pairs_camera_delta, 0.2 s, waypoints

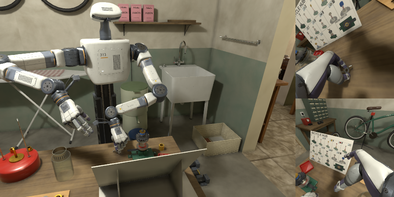R -255 115 779, 53 69 50, 32 38 -87, 96, tips 15 -11 124, 24 102 126, 6 105 125, -10 40 66, -21 39 59. L -171 301 1040, -2 92 40, -55 -34 76, 8, tips 15 -29 125, 16 -60 125, 7 -44 64, -10 -42 57, -22 -41 52. Base. Camera 1470, 1 -92 -40

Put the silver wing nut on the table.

R: position x=+0 y=+0 z=+0 thumb thumb_x=+0 thumb_y=+0 thumb_z=+0 index index_x=+0 index_y=+1 index_z=-1 middle middle_x=+0 middle_y=+0 middle_z=+0 ring ring_x=+0 ring_y=+0 ring_z=+0 little little_x=+0 little_y=+0 little_z=+0 | L: position x=+1 y=-5 z=-2 rotation rx=+0.2 ry=+0.0 rz=+0.0 grip=+7 thumb thumb_x=+0 thumb_y=+6 thumb_z=+0 index index_x=+0 index_y=-8 index_z=+0 middle middle_x=+0 middle_y=+0 middle_z=+1 ring ring_x=+0 ring_y=+0 ring_z=+1 little little_x=+0 little_y=+0 little_z=+1 | base forward=+0 left=+0 turn_left=+0.0
